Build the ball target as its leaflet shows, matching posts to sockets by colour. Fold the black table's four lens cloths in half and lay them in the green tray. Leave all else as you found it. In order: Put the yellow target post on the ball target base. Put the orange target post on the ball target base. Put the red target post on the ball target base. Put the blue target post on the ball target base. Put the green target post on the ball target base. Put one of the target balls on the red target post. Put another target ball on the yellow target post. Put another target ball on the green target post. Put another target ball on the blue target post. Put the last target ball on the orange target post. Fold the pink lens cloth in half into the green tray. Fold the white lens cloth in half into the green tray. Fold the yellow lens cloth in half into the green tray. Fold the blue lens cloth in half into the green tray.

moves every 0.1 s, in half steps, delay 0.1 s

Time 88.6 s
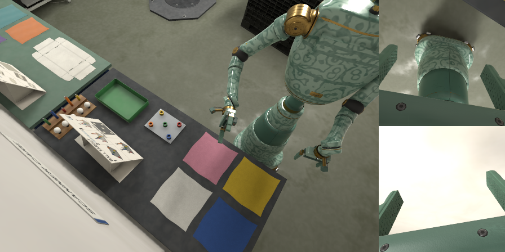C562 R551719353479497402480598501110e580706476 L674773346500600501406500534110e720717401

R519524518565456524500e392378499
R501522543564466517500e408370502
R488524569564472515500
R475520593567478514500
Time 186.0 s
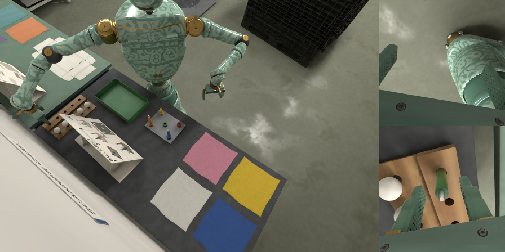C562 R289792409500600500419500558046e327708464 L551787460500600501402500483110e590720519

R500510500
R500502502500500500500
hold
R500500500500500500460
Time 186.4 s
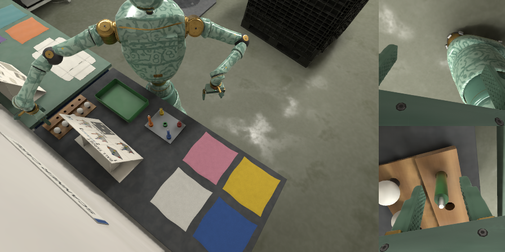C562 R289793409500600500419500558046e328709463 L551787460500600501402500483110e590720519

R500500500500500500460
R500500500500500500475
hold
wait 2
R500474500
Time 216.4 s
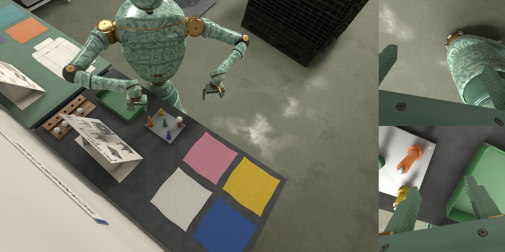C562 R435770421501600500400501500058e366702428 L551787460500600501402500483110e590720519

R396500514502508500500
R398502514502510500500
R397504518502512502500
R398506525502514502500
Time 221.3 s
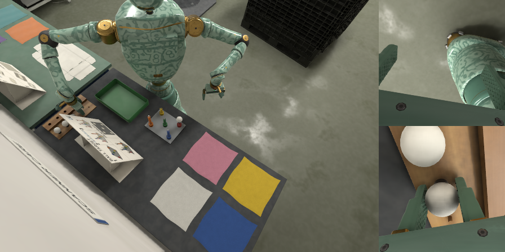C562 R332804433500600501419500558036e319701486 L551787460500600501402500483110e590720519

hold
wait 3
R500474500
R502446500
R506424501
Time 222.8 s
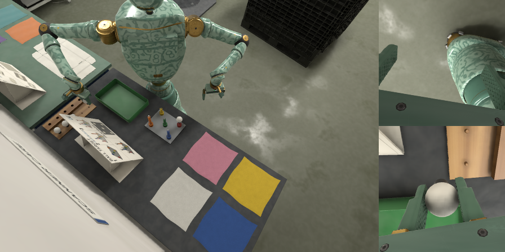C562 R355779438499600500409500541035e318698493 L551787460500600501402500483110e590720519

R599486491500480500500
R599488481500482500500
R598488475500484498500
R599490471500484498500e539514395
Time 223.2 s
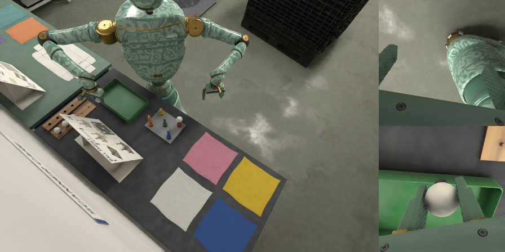C562 R376776436499600500404499528035e322701475 L551787460500600501402500483110e590720519

R599490471500482500500e548504391
R597490470500482500500e559506395
R596490472500484500500e564506404
R597490479500484498500e571504411
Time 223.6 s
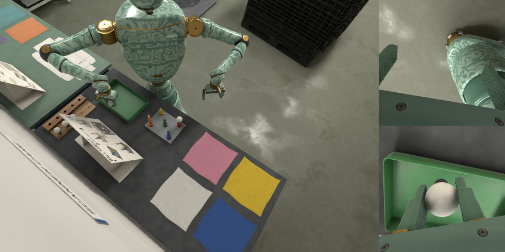C562 R394775430499600500401499517035e330702458 L551787460500600501402500483110e590720519

R598490483498484498500
R601494493498484498500
R601494504500486500500
R600496512500486500500
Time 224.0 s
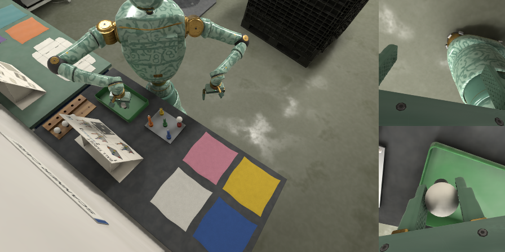C562 R418773427500600500400500504035e351703436 L551787460500600501402500483110e590720519

R600496518500486498500
R600496520500486498500
R600496520498488498500
R600498518498488498500
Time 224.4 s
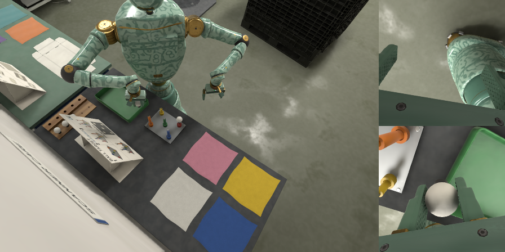C562 R439772431499600500400499494035e372703426 L551787460500600501402500483110e590720519

R600498518500486498500
R592496518500486498500
R580498516500490498500
R559504510498492498500
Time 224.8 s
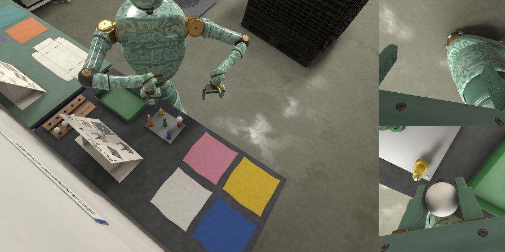C562 R458772434499600500401499486035e388703422 L551787460500600501402500483110e590720519

R535508506
R516506503
R504502501500500500500
hold
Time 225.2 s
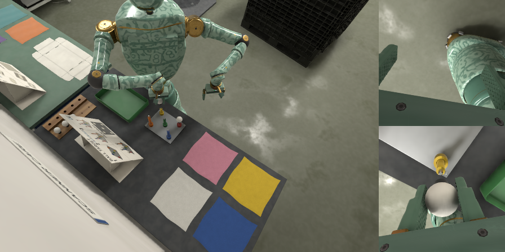C562 R467773436500600500402500483035e397704422 L551787460500600501402500483110e590720519

hold
hold
hold
R498500500
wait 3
R500512502
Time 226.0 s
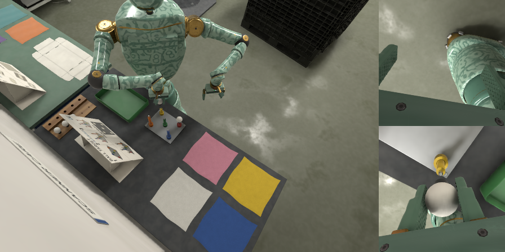C562 R466773435500600500402500483035e397704422 L551787460500600501402500483110e590720519

R500524502
R500532502e499532504
R500532502
R500528502
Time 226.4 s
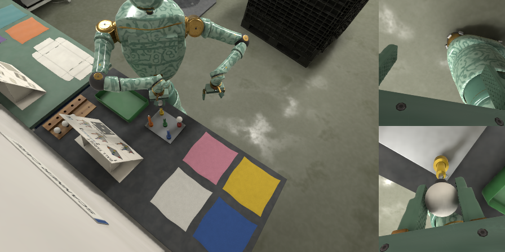C562 R466779436500600500402500483035e397710423 L551787460500600501402500483110e590720519

R502520502
R500510502
hold
hold
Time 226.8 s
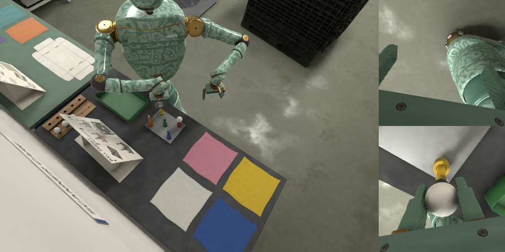C562 R467782436500600500402500483035e397712423 L551787460500600501402500483110e590720519

hold
hold
R502502502502498500500
R502504500
R502504500
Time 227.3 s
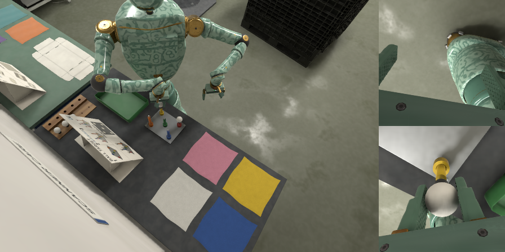C562 R467783436500600501402500482035e398712423 L551787460500600501402500483110e590720519

R500504500
R500506502
R500508500
R500508500
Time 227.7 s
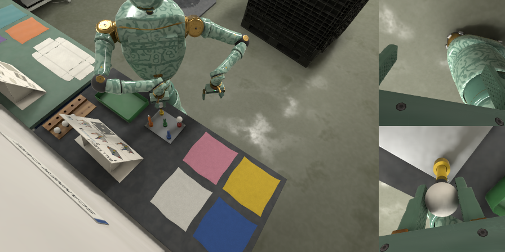C562 R467784436500600500402500482035e398713423 L551787460500600501402500483110e590720519

R500508502
R500510502
R500510500
R500510500
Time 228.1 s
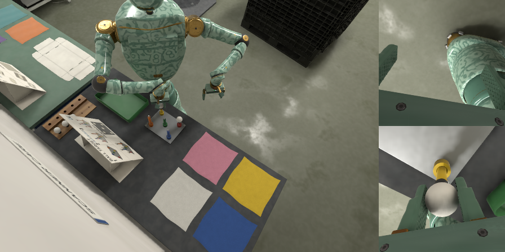C562 R467786436500600501402500482035e398714424 L551787460500600501402500483110e590720519

R500508502
hold
hold
hold
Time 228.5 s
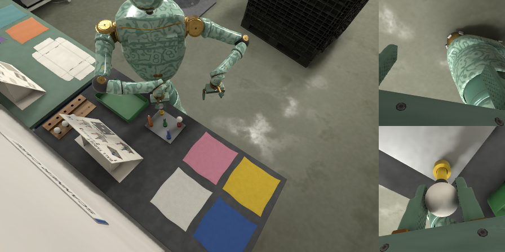C562 R467787436500600500402500482035e398715424 L551787460500600501402500483110e590720519

R500508500500500498500
R500512500
R498514502
hold
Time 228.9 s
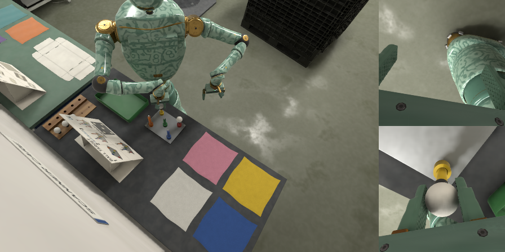C562 R467787436500600500402500482035e398715424 L551787460500600501402500483110e590720519

hold
R500516500
hold
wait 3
R500508502
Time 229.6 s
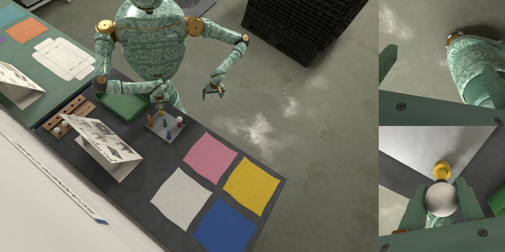C562 R467787436500600500402500482035e398715424 L551787460500600501402500483110e590720519

R500500502500500500523
hold
R500498500
hold
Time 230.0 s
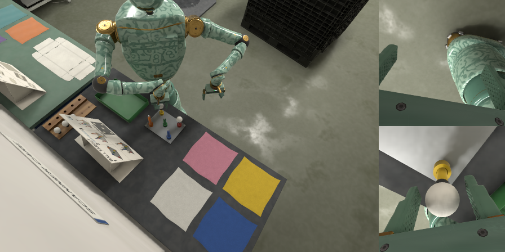C562 R467787436500600500402500482058e398715424 L551787460500600501402500483110e590720519

hold
hold
R500474500
R498448500
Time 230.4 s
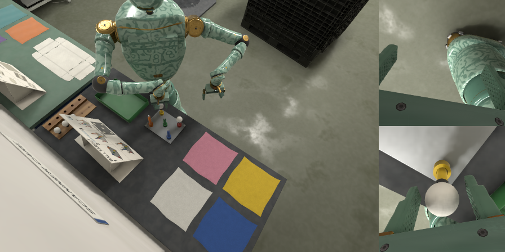C562 R467787436500600500402500482058e398715424 L551787460500600501402500483110e590720519

R488432498500502500500
R474432495
R447450489500506500500
R424474482502512500500
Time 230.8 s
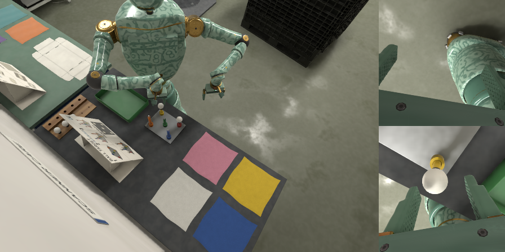C562 R461772435500600500401500484058e391703422 L551787460500600501402500483110e590720519

R406492481502514500500e404494514
R400498480500512500500e397502522
R398500480500512500500
R398500480500514502500
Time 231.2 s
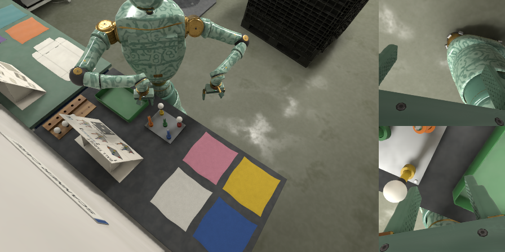C562 R444771431501600500400501492058e375703425 L551787460500600501402500483110e590720519

R398502478502514502500
R398502478502512502500
R398502482500512502500
R399502488500514502500
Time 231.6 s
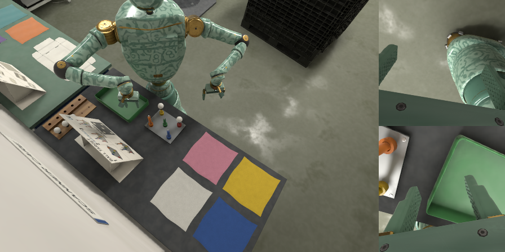C562 R420771426501600500400501503058e350702437 L551787460500600501402500483110e590720519

R401504499500516500500
R403504511500516500500
R402506523500516502500
R401508531500516502500
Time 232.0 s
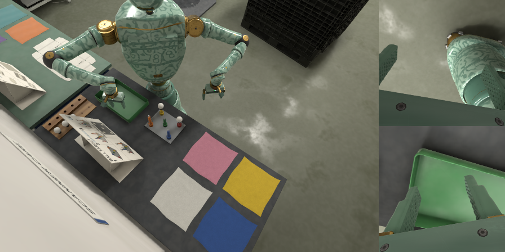C562 R399772427501600500401501514058e333701454 L551787460500600501402500483110e590720519

R403508534502518500500
R403508534502518500500
R405508534500516502500
R405508534500516502500
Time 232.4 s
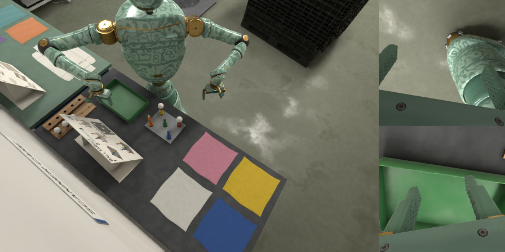C562 R381774434501600500403501525058e324701470 L551787460500600501402500483110e590720519

R406508526500518500500
R406512516500518500500
R407516498500518502500
R408518480502516502500
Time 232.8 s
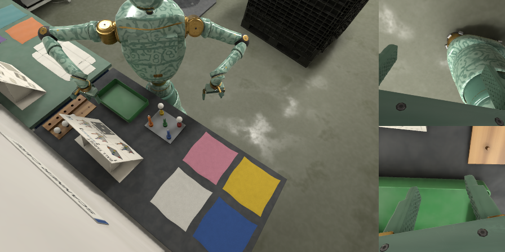C562 R361776438501600500407501537058e318699491 L551787460500600501402500483110e590720519

R409520466502516502500
R410522456500518500500
R411524452498518500500
R413524454500518502500
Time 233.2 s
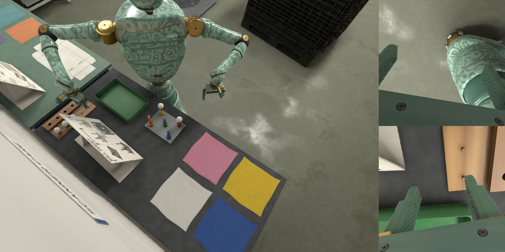C562 R342780430501600500412501548058e318698494 L551787460500600501402500483110e590720519

R420522457500516502500
R430520461500514502500
R452522473
R474524485498504502500
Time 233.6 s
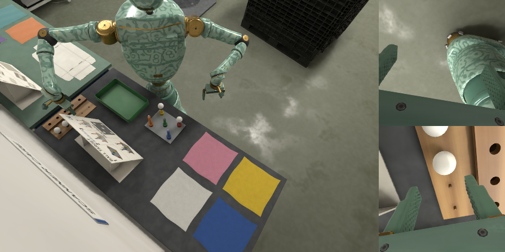C562 R325786422501600501418500557058e319699486 L551787460500600501402500483110e590720519

R491516494498502502500
hold
hold
hold
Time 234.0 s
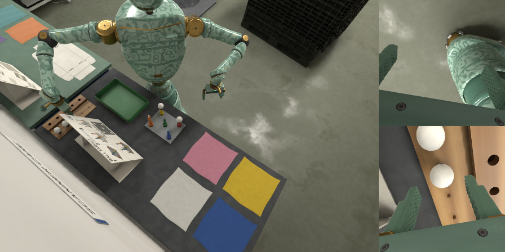C562 R324788421500600500419500558058e319700485 L551787460500600501402500483110e590720519

hold
R502500500
R504500501
hold
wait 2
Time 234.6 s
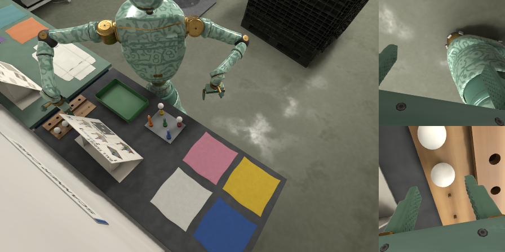C562 R324788421500600500419500558058e319700485 L551787460500600501402500483110e590720519

R500512502
R498526502
R498542502
R498548502
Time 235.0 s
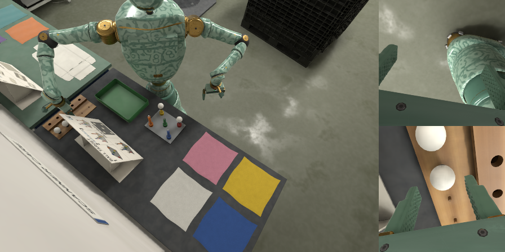C562 R324792421501600500419500558058e319700484 L551787460500600501402500483110e590720519

R498548502
R498542502500502502500
R500534500
R500524500
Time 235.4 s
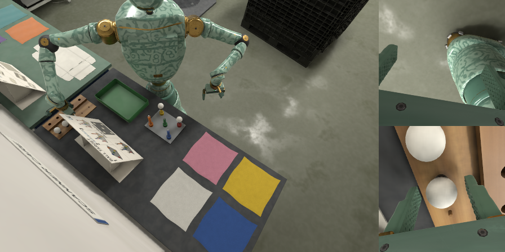C562 R324802421500600500419500559058e321703479 L551787460500600501402500483110e590720519

R500512502
hold
hold
R500498500500500500460
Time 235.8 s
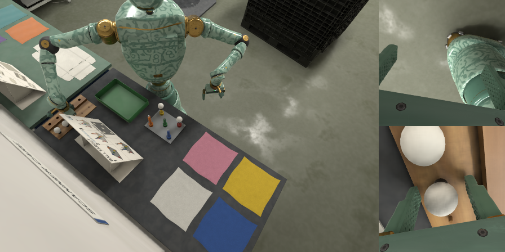C562 R324804421500600500419500559058e321704477 L551787460500600501402500483110e590720519

R500500500500500500460
R500500500500500500460
R500500500500500500490
R500500500500500500490
R500500500500500500490
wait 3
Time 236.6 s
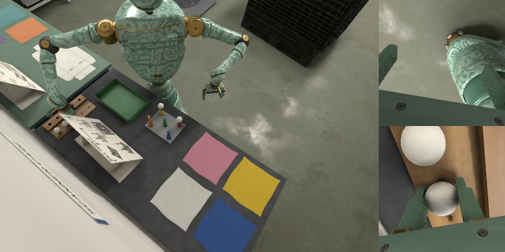C562 R324804421500600500419500559035e321704477 L551787460500600501402500483110e590720519

hold
R500474500
R502444500
R506420503500498500500
R517414509500498498500
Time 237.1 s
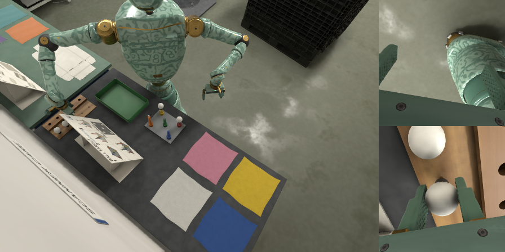C562 R324796421500600500419500559035e320702480 L551787460500600501402500483110e590720519

R537428519500492498500
R558448530502486498500
R578466540502484498500
R591478547502482498500
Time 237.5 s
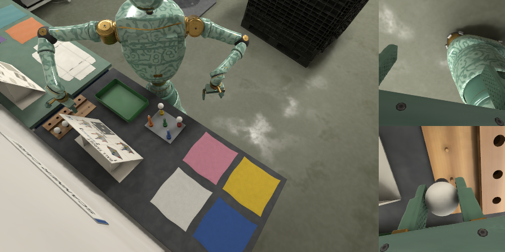C562 R335782427500600500414500552035e318697491 L551787460500600501402500483110e590720519

R596484552500482498500
R599484550500482498500
R598484544502482498500
R600482530502480500500
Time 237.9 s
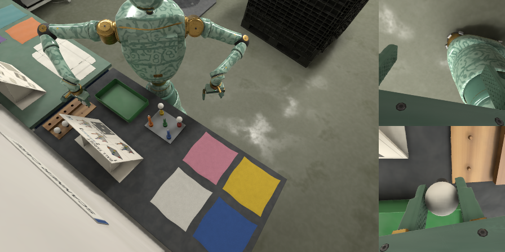C562 R355779437500600500408500540035e318696492 L551787460500600501402500483110e590720519

R602482510502482500500
R603482492500482498500
R601482479500482498500
R603482471500482498500e532522398
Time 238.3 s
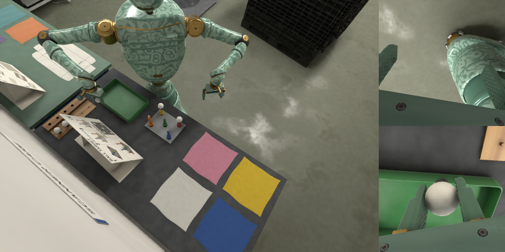C562 R374776437500600500404500529035e320699483 L551787460500600501402500483110e590720519

R603482469500482500500e543520392
R601480469500482500500e553514394
R603482471500482500500
R603482469500482500500
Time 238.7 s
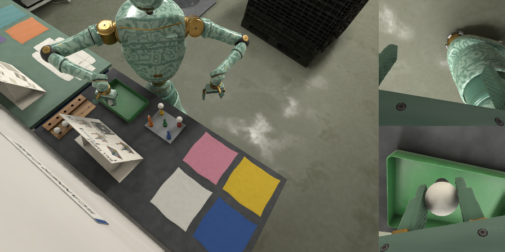C562 R398771429500600500401499515035e332704456 L551787460500600501402500483110e590720519

R604484474500484498500
R604486476500486498500
R603492478498486498500
R605496478498486500500
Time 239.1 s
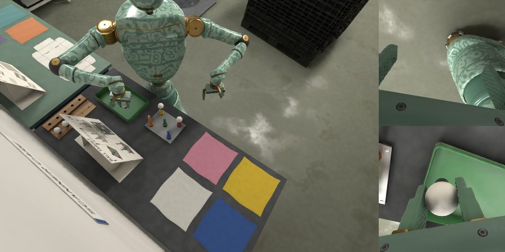C562 R417769425500600501400500505035e345705441 L551787460500600501402500483110e590720519

R605498480498488500500
R605498480498488498500
R605496480500488498500
R605496480500488498500
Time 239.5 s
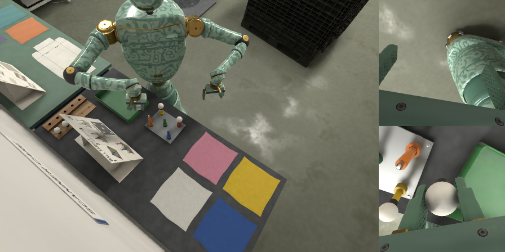C562 R442768420499600501400499495035e371705426 L551787460500600501402500483110e590720519

R607498478498488498500
R605498480498488498500
R597498481498488498500
R586498483498490498500
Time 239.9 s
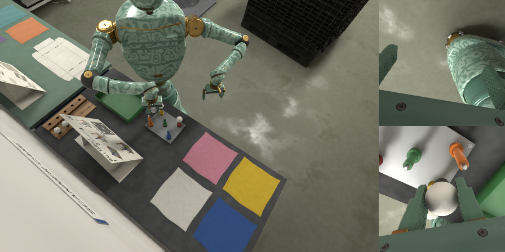C562 R464768416499600501401500486035e393706422 L551787460500600501402500483110e590720519

R563504487498492498500
R538508491
R517506495
hold
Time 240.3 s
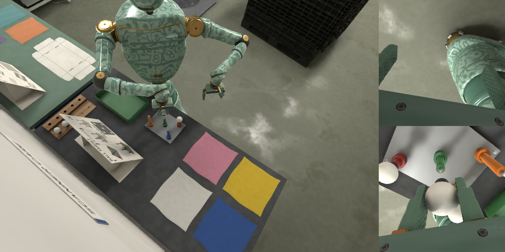C562 R474769414500600501402500482035e403707423 L551787460500600501402500483110e590720519

hold
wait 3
R496500499
hold
hold
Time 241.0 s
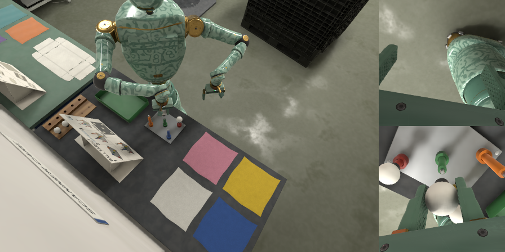C562 R474769414500600500402500483035e402707423 L551787460500600501402500483110e590720519

hold
R500512502e502516502
R500526502500498502500
R500534502
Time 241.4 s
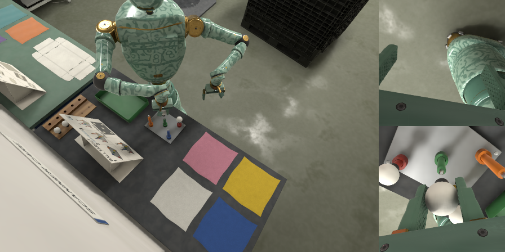C562 R474770414500600500402500483035e402708423 L551787460500600501402500483110e590720519

R502532502
R502528502
R500520502498500500500
R500512502
